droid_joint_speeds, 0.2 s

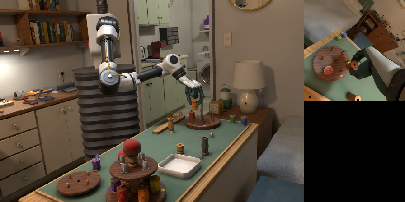R joints -11 40 118 10 -78 54, 397 -409 139, 0 -1 -100, 81 -59 0, 22, tips 15 29 124, 24 66 125, 6 65 125, -10 42 56, -22 42 51. Torso joints 446. Base. Camera 16 -1673 479, 13 96 -24, 99 -15 -7

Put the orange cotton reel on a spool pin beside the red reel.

[-0.07, -0.02, 0.05, -0.05, 0.00, 0.03, 0.93, 0.000, 0.000, 0.000, 0.000, 0.000, 0.000, 0.000, 0.000, 0.000, 0.000, 0.000, 0.000, 0.000, 0.000, 0.000, 0.000, 0.000, 0.000, 0.00]
